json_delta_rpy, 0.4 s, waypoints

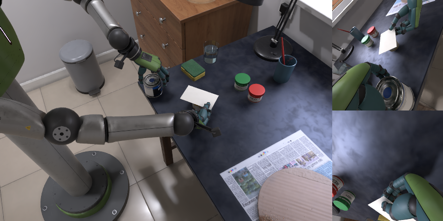R 704 110 57, 33 94 -10, 0 -10 -99, 0, tips 15 42 123, 24 57 125, 6 56 125, -11 42 57, -22 41 52. L 483 219 59, -1 0 -100, -100 1 1, 79, tips 16 1 125, 23 -94 126, 6 -94 125, -10 -40 66, -21 -39 60. Camera 681 -486 823, -13 59 -80, 99 12 -7

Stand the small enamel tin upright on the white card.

{"right": {"position": {"x": -0.2, "y": -3.1, "z": 0.0}, "rotation": {"roll": 0.1, "pitch": -0.1, "yaw": -0.9}, "grip": 0.13, "thumb": {"thumb_x": -0.1, "thumb_y": -9.1, "thumb_z": 0.9}, "index": {"index_x": -0.1, "index_y": 8.0, "index_z": -0.1}, "middle": {"middle_x": 0.0, "middle_y": 7.4, "middle_z": -0.2}, "ring": {"ring_x": 0.0, "ring_y": 0.0, "ring_z": 2.0}, "little": {"little_x": 0.0, "little_y": 0.0, "little_z": 2.0}}, "left": {"rotation": {"roll": 0.0, "pitch": 0.0, "yaw": -0.9}, "grip": 0.70, "thumb": {"thumb_x": -0.1, "thumb_y": -8.5, "thumb_z": 0.0}, "index": {"index_x": 0.0, "index_y": 3.4, "index_z": 0.0}, "middle": {"middle_x": 0.0, "middle_y": 7.5, "middle_z": 0.1}, "ring": {"ring_x": 0.0, "ring_y": -0.1, "ring_z": 0.0}, "little": {"little_x": 0.5, "little_y": -0.3, "little_z": 0.1}}}
